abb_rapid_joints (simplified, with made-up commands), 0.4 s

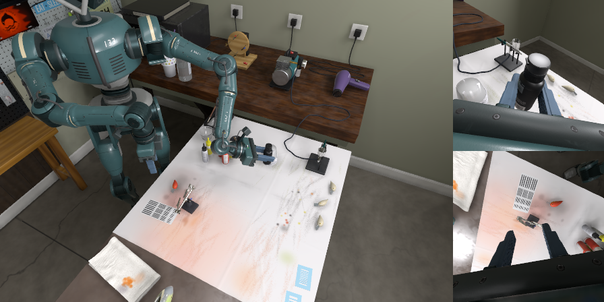R joints 82 -12 -76 52 -106 97 162, 505 108 1034, 0 -1 -100, -98 18 0, 46. L joints 78 49 -118 76 27 -90 -49, 520 543 936, 20 92 -34, 98 -21 1, 30. Torso joints 471. Camera 1151 163 1723, -65 21 -73, 32 95 -2
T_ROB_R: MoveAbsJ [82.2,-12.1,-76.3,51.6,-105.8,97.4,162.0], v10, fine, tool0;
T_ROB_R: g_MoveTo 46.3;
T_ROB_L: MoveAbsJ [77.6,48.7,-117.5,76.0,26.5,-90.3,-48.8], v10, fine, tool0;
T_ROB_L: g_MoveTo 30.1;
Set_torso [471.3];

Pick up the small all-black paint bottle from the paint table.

T_ROB_R: MoveAbsJ [82.1,-12.1,-76.3,51.7,-105.8,97.3,162.1], v10, fine, tool0;
T_ROB_L: MoveAbsJ [78.4,45.7,-120.0,90.7,20.5,-95.8,-45.4], v300, fine, tool0;
T_ROB_L: g_MoveTo 20.4;
Set_torso [472.3];
